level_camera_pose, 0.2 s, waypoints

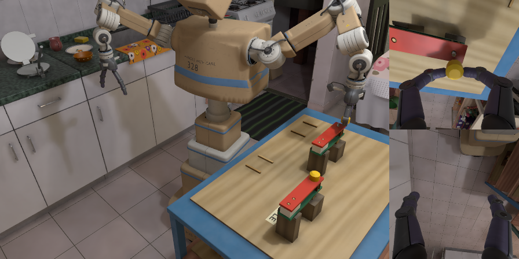R -401 614 1310, 0 100 0, 81 0 -59, 126, tips 0 -74 146, 0 74 147. L 513 652 999, 1 100 3, 51 -3 86, 24, tips 0 21 129, 0 -19 131. Base. Camera 1630, -3 55 84, 100 6 0
R400653578500600500581500441126t500500500i500500500 L628663500501600503551497586024t500500500i500500500 B500500500

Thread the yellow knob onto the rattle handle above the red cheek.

L627663501501600502551498586009t500491497i500516492
